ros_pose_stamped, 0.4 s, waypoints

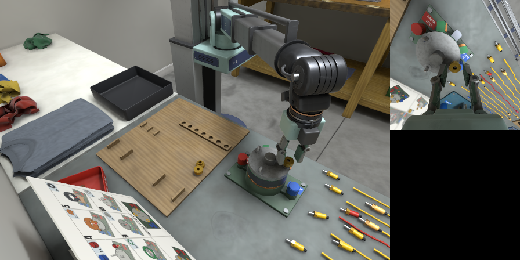R 662 -559 132, 0 0 -100, 67 74 0, 35. Camera 762 -977 581, -53 51 -68, 73 68 -6
pose: {position: {x: 0.6618, y: -0.5594, z: 0.1318}, orientation: {x: -0.360, y: -0.933, z: -0.001, w: 0.002}}
gripper: {position: 0.0350}

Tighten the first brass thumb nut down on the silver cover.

pose: {position: {x: 0.6616, y: -0.5593, z: 0.1273}, orientation: {x: 0.149, y: -0.989, z: 0.000, w: 0.002}}
